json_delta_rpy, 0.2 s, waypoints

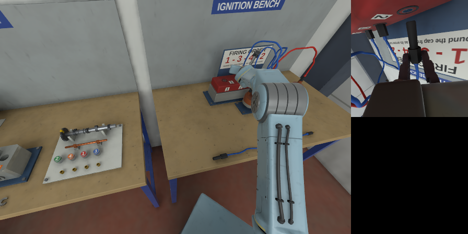R 821 310 206, 93 21 -31, -23 97 -1, 22. Base. Camera 5 228 630, 54 36 -76, 56 -83 0

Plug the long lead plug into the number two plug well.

{"arm": {"position": {"x": 9.5, "y": 1.4, "z": -2.5}, "rotation": {"roll": 0.1, "pitch": -0.5, "yaw": 0.2}, "grip": 0.00}}
